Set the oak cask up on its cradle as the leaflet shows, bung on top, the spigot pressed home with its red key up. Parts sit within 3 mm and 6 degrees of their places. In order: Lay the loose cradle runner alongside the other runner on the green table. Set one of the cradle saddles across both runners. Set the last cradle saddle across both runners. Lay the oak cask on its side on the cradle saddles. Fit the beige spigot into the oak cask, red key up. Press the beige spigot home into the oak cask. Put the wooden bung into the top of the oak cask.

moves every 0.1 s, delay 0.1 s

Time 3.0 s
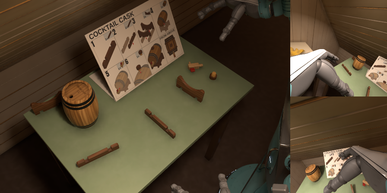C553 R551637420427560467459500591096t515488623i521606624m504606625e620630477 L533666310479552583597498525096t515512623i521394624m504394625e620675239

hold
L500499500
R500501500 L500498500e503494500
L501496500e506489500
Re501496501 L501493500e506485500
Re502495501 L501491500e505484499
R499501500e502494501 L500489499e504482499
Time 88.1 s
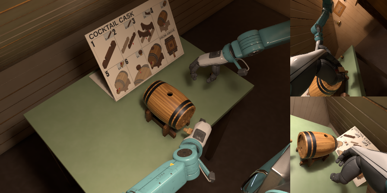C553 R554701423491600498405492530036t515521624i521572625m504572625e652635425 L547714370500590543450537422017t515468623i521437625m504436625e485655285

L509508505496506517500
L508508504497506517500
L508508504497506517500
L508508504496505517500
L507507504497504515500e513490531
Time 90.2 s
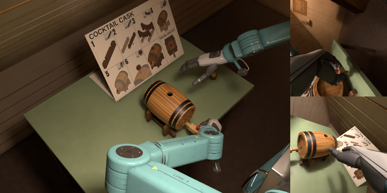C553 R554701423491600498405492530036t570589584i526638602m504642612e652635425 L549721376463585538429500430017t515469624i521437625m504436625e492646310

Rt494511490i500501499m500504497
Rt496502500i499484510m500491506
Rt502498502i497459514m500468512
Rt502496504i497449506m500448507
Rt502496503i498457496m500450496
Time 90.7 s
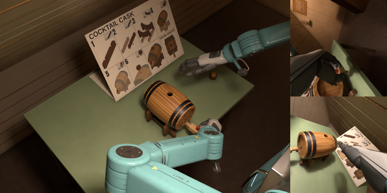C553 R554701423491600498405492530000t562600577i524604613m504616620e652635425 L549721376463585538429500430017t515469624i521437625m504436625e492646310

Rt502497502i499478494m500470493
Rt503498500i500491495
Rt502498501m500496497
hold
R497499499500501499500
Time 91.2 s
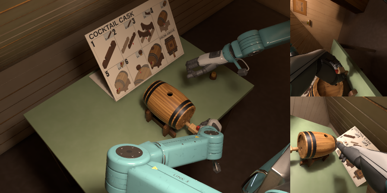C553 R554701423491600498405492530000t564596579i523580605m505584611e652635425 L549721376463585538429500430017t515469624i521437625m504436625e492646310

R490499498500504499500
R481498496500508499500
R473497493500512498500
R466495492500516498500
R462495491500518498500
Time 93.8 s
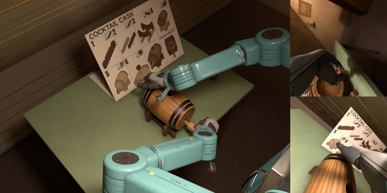C553 R513711411500600500446500584000t564595580i523580605m504584611e596648408 L548721378468585541428506431017t515469624i521437625m504436625e491648307

L497500503
L496500504
L496500504
L496500504
L497500504
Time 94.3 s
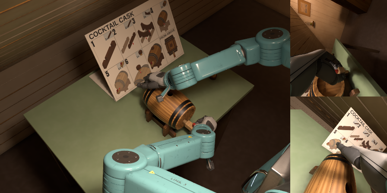C553 R513711411500600500446500584000t564595580i523580605m504584611e596648409 L546721380467585541428505431017t515469624i521437625m504436625e491647308

L497500504
L497500503
L498500502
L498500501
L499500501
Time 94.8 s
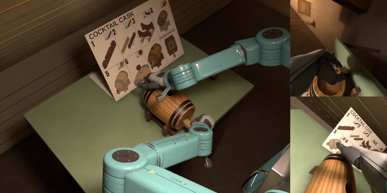C553 R513711411500600500446500584000t564595580i523580605m504584611e596648409 L545721381467585541428505431017t515469624i521437625m504436625e491647308

hold
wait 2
Lt501492498i499506498m500503499
Lt501500500i500501500m500501500
Lt500501500i500499500m500499500
Lt500501500i500498500m500498500
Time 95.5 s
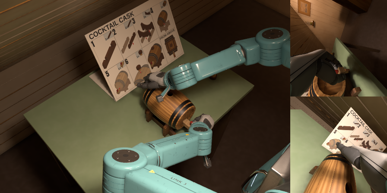C553 R513711411500600500446500584000t564595580i523580605m504584611e596648409 L545721382467585541428505430020t516471624i521436625m504436625e491647308

Lt500501500i500497500m500497500
Lt500502500i500497500m500497500
Lt500506500i500495500m500495500
hold
Lm500497500
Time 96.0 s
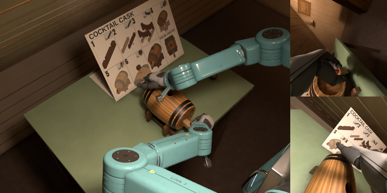C553 R513711411500600500446500584000t564595580i523580605m504584611e596648409 L545721382467585541428505431030t516475624i521431625m504430625e491647308

Li500498500m500498500
L503500497t500501500
L508500491
L512500487
L513500487502500502500
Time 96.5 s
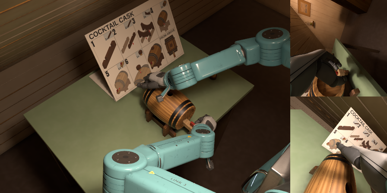C553 R513711411500600500446500584000t564595580i523580605m504584611e596648409 L548721378467585541428505431033t515477624i521429625m504428625e491648307

L511501489506501505500e503511496
L507501493509503507500
L505501495512504509500
L503501495514504511500
L504502495515504511500
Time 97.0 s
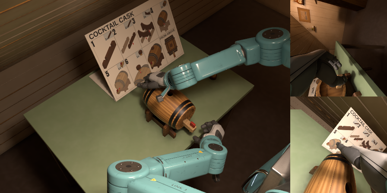C553 R513711411500600500446500584000t564595580i523580605m504584611e596648408 L551721375458571557424507435033t515477624i521429625m504428625e493656304

L504502495515505511500
L504502495514505512500e506515494
L504502495514505512500e507513496
L504502496514504511500e507516492
L504502496513504510500e507518486
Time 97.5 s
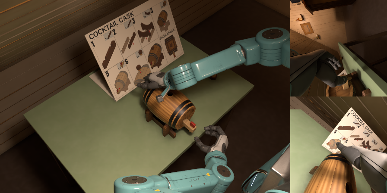C553 R513711411500600500446500584000t564595580i523580605m504584611e596648408 L553721373452544576417506444033t515477624i521429625m504428625e496665299

L502502497511503508500e506515486
L501501498507502505500
L501501499504501503500
L500500500502501502500
hold
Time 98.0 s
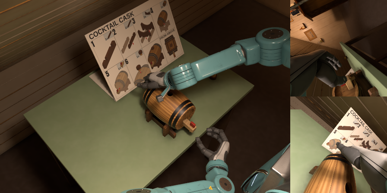C553 R513711411500600500446500584000t564595580i523580605m504584611e596648408 L554721373451530582415505448033t515477624i521429625m504428625e499670296

L500500500
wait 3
Lt504499501i500496501
Lt528485498i501479500m500487503
Lt548465486i503456492m500461502
Lt548446468i505438476m500440492
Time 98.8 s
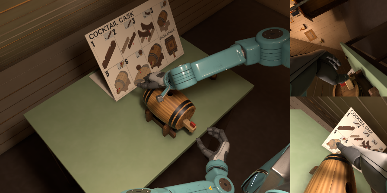C553 R513711411500600500446500584000t564595580i523580605m504584611e596648408 L554721373452530582415505448039t541466623i522409625m504415628e498670296

Lt522437456i504449474m501438479
Lt496448461i503471480m501460480
Lt486469477i501490491
Lt491490493i499501501m500496497
Lt496506505i493523518m499521513
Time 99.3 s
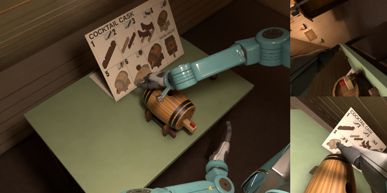C553 R513711411500600500446500584000t564595580i523580605m504584611e596648408 L554721373452530582415505448027t560398575i526358600m504353608e498670296

Lt493521512i490555529m499568514
Lt483535512i492580522m501596482
Lt470544502i497572508m502579455
Lt471538494i500544498m503538453
Lt480526495i502519496
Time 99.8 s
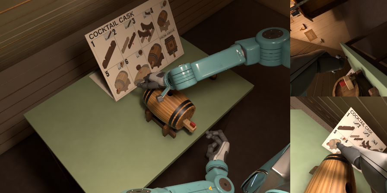C553 R513711411500600500446500584000t564595580i523580605m504584611e596648408 L554721373452530582415505448000t533442585i516446626m506455583e498670296

Lt491511495i501505499
Lt495503496m500501497
L498500502t497502498i500502500
L493501506t498502499
L490501509
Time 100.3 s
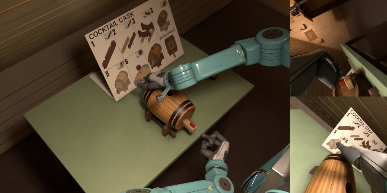C553 R513711411500600500446500584000t564595580i523580605m504584611e596648408 L553721374452530582415505448000t522455581i517452624m506457574e498669296

L491500509
L493500507501500501500i500501500
L494500505
R502501498 L495500505500500500500i500501500
R504502496 L496500504i500499500
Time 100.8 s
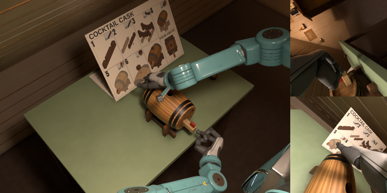C553 R513711410500600500446500584000t564595580i523580605m504584611e596648408 L549721377451529583415505448000t522456581i517453624m506457574e497668296

R505504496500500501500 L497500503i500499500
R505505495 L496500503
R505505495m500498501 L495500503
R504505496i500497500 L495499503i500499500
R504506495m500495500 L494499504
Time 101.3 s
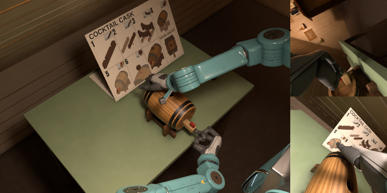C553 R514712409499600501446499584000t564595580i524584605m505588612e598649409 L548721378452529583414505449000t522457581i518454624m506457574e497667296

R504507494i499495500 L493499505
R505508494i499494500m500493499 L492499506
R505508493i499493500 L491499507
R505509493i499492499m500491499 L490499508i499496501
R506510492i499491499m500490499 L489498508i498495502
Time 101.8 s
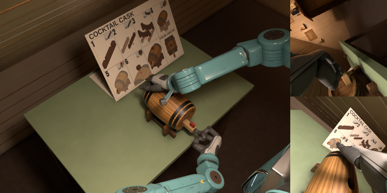C553 R515712409498600501446498584000t564595580i524585605m505589611e598649409 L548721378453530583414505449000t521457581i518455623m506457574e496667296

R506511492i499490499m500489499 L487498509
R507511491i499489499m500488499 L486498510i499497501
R507511490i499488499 Li499496501e497494505
Rm499487498 Li499497501
R507512491i498487498m499486498
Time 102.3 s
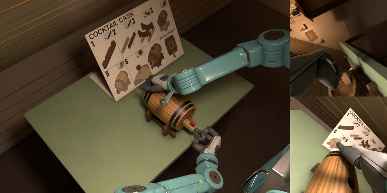C553 R515712409498600502446497584000t564595580i524585605m506589611e598650409 L548721378454530583414505450000t522456580i517451625m506457574e496666297

Ri498486498m499485498 Li499499500
Ri498485498m499484498
R508511491498501498500i498484498m499484498
R508512490m499483497 L485498512i500501499
R509514489i499484497 L484497513i499496501
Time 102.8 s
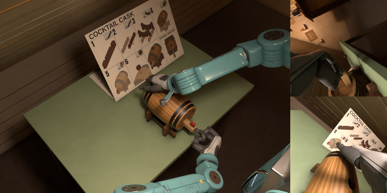C553 R514712409498600502446497584000t564595580i523583605m505587611e598650409 L548721378454531583413505450000t522456580i517452624m506457574e496666297

R510515488i499484497m499483497 L483497513
R510515487 L482497514i499499501
Ri498483496m499482496 Li498494502
Li499500501
Ri499482496m499481496
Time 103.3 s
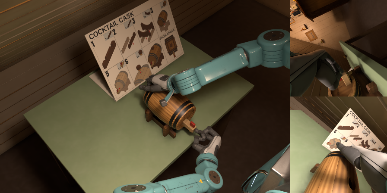C553 R514712409497600503446496584000t564595580i523584605m505587611e598650409 L548721378454531583413506450000t522456580i517452625m506457574e496666297

Li499499500
Ri499481496m500480495 Li499500500
R509516488 L483497512i499498501
R508517490i498481495m499479495 L484497511
R507515491i498481495 L486498510
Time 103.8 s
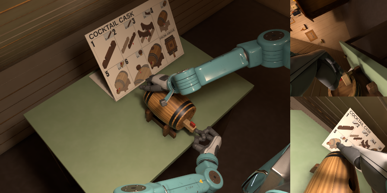C553 R514713410497600503446496584000t564595580i523581605m505585611e598650409 L548721378454531583413505450000t522456580i517453624m506457574e496666296

R506512491 L488499509
R505510492i499484496 L490499509
R504509493e498500499 L490499508
R503508495i500489497m501487497 L491499507
R502507496i500491498m501490497 L493500506
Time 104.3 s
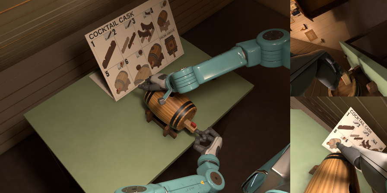C553 R513713411499600502446498584000t564595580i522573603m504577610e597649409 L548721377453530583414505449000t522456580i517452625m506457574e496667296

R501505496i500493499m501492498 L495500505
R500503497i499496499m500494499 L496500504
R499502499i499498500m500497500 L497500503
R498500501i500500501m500499500 L499501501
R496500504i500502501m500501500 L500501500
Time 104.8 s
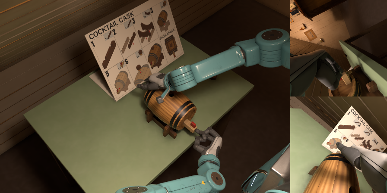C553 R512713412500600500446500584000t564595580i522571603m505575610e596649408 L548721377452529583415505448000t522456580i517451625m506457574e497668296

R493499507i500504501m500503500 L502500499i500501500
R493495506i500506501m500506501 L505499496
R495489505i501507501m500507501 L508497492
R497479503m500506501 L512496487e501502499
R498469502 L515494484
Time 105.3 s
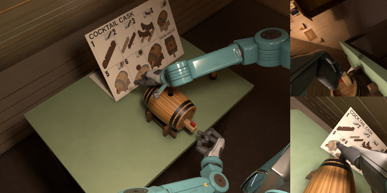C553 R510708414499600500446500584000t564595580i523579605m505582610e594646408 L551720374451529582415505448000t522456580i517452624m506457574e497669295

R499463501i500502500 L514494486
R500463501i500501500e500479507 L511496489
R500469500 L506498494
R500478500
R500489500
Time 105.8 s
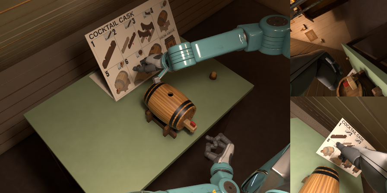C553 R510691414499600500446499584000t564595580i523580605m505583611e595638411 L556718369451529582415505448000t522456580i517452624m506457574e498670294

hold
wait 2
Lt499499501i500498501
Lt499501516i499485504m500499510
Lt497516536i500464504m499490530
Lt495544542i501451500m498462547
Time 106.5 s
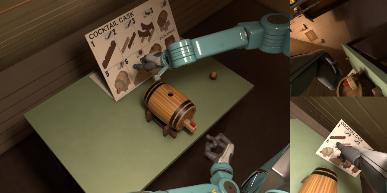C553 R509690415499600500447499584000t564595580i523580605m505583611e595637411 L556718369451529582415505448000t520457596i516438628m506456586e498670294

Lt495550528i504459497m498446541
Lt497542509i502474495m499449522
Lt499522498i503488497m500469504
Lm500485499
Lt500504499
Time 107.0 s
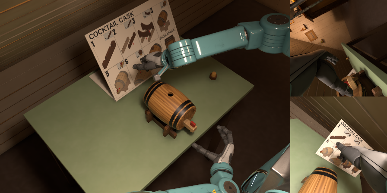C553 R509690414499600500446499584000t564595580i523580605m505583611e595637411 L556718369451529582415505448096t515511623i520394624m504397626e498670294

Li501500500
Rt506493504i500502505m500501501
Rt512467522i499509516m500505506
Rt498435539i498519519m500512510
Rt463412541i498520514m499518512
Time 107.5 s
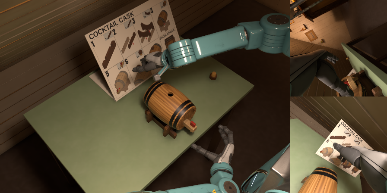C553 R509690414499600500446499584007t575568599i522591620m505589617e595637411 L556718369451529582415505448096t515512623i521394624m504394625e498670294

Rt446425526i499511505m499517509
Rt451449507i499505500
Rt473475497i500503499
Rt487489497i500503499m500501500
hold
